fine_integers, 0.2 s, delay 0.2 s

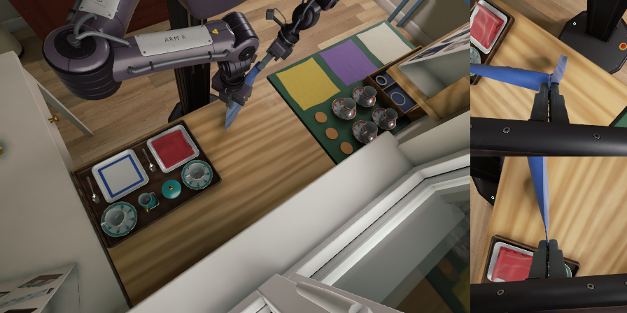R 335 -139 255, -3 8 -100, 94 33 0, 2. L 271 58 253, -19 -43 -88, -42 85 -32, 2. Base. Camera 627 -450 886, -20 30 -93, 63 77 12
33511,-13920,25486,-17702,-25060,-799,176,27087,5802,25341,5542,-27506,5656,177,0,0,0

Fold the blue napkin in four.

36358,-12940,22808,-17727,-25059,-827,21,29893,6814,22620,5550,-27497,5672,0,1,-1,3
